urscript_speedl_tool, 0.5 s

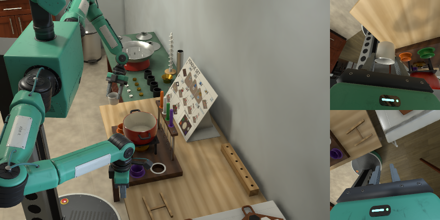R -131 1043 960, 0 100 1, 5 1 -100, 28. L -265 1182 1777, -22 81 -55, 90 -4 -43, 57. Base. Camera 1309, 1 58 81, 100 -2 0

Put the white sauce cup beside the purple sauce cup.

speedl(in_tool([0.000, 0.000, 0.000, 0.00, 0.00, 0.00]), a=5) # right
rq_move(189) # right
speedl(in_tool([-0.166, 0.137, -0.060, 0.29, 0.19, 0.55]), a=5) # left
rq_move(132) # left
set_base([0.000, 0.000, 0.000])
